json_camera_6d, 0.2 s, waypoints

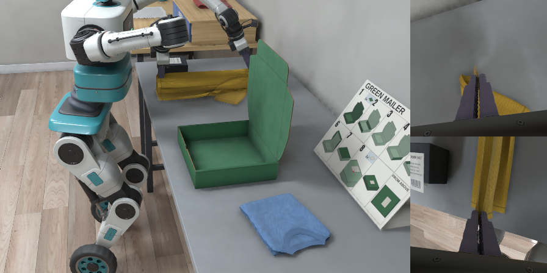R -183 -259 1850, -11 50 86, 13 86 -49, 4. L 199 -293 1926, 40 69 60, 17 59 -79, 5. Base. Camera 824, 3 -87 -50
{"right": {"position": [-0.183, -0.259, 1.850], "rotation": [0.986, -0.052, 0.161, 0.125, 0.864, -0.487], "gripper": 0.004}, "left": {"position": [0.199, -0.293, 1.926], "rotation": [0.900, -0.419, -0.118, 0.168, 0.586, -0.793], "gripper": 0.005}, "base": [0.000, 0.000, 0.000]}

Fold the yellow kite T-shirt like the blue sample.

{"right": {"position": [-0.182, -0.242, 1.846], "rotation": [0.985, -0.052, 0.162, 0.126, 0.864, -0.488], "gripper": 0.006}, "left": {"position": [0.200, -0.276, 1.921], "rotation": [0.904, -0.406, -0.132, 0.158, 0.606, -0.780], "gripper": 0.007}, "base": [0.000, 0.000, 0.000]}
